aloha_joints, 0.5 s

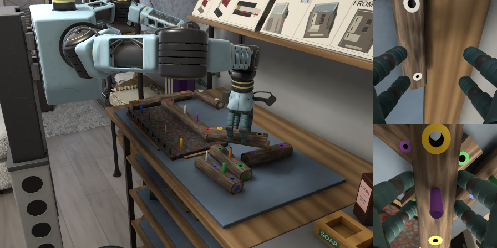R joints 113 65 -122 108 -85 76 -6, 454 -306 124, 1 -1 -100, -69 -72 0, 37, tips 19 -25 130, 19 27 131, -19 27 131, -19 -26 130. L joints 99 40 -111 88 -106 60 63, 619 208 121, 43 4 -90, 89 13 43, 56, tips 19 37 131, 19 -36 131, -19 -36 131, -19 36 131. Torso joints 746. Base. Camera -53 -1084 572, 37 83 -41, 92 -40 1
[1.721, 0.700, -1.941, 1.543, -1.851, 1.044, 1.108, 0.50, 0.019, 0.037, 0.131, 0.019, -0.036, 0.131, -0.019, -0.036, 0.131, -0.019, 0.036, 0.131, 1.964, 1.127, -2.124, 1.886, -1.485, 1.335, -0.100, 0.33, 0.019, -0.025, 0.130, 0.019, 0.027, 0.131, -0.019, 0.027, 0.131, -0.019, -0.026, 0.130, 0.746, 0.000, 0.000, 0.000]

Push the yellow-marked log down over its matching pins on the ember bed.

[1.721, 0.700, -1.941, 1.544, -1.851, 1.043, 1.108, 0.50, 0.019, 0.037, 0.131, 0.019, -0.036, 0.131, -0.019, -0.036, 0.131, -0.019, 0.036, 0.131, 1.952, 0.933, -2.083, 2.155, -1.484, 1.293, 0.741, 0.19, 0.019, 0.007, 0.114, 0.019, -0.022, 0.100, -0.019, -0.021, 0.100, -0.019, 0.021, 0.101, 0.746, 0.000, 0.000, 0.000]
